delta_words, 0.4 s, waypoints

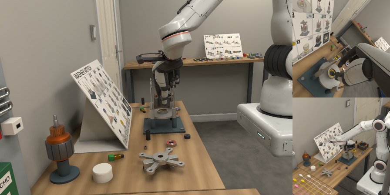R 59 249 862, 8 99 14, -19 -12 97, 4, tips 28 54 177, 30 99 178, 9 62 106, -14 57 94, -30 55 86. Base. Camera 1165, -2 27 96, 100 6 0

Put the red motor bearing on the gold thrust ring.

R up 109 away 1 tipaway 0 close 1t500500500i500501500m500500500r500501501l500500500 B500500500
